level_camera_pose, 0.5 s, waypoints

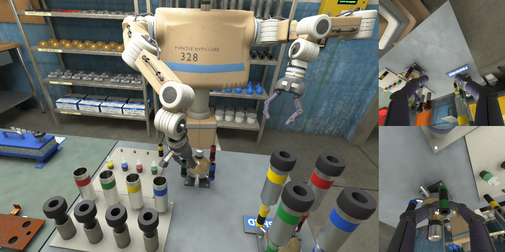R -2 502 533, 17 94 30, -80 -5 60, 12, tips 0 -10 143, 0 19 145. L 327 358 622, -21 94 -28, 79 0 -61, 54, tips 0 36 146, 0 -35 147. Base. Camera 1357, 1 54 84, 100 -3 0
R499626383517594530420495560012t500500500i500500500 L582589406479594472579500439054t500500500i500500500 B500500500

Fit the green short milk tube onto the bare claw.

R499625383517594530421495560000t500526484i500458473 Lt500501500
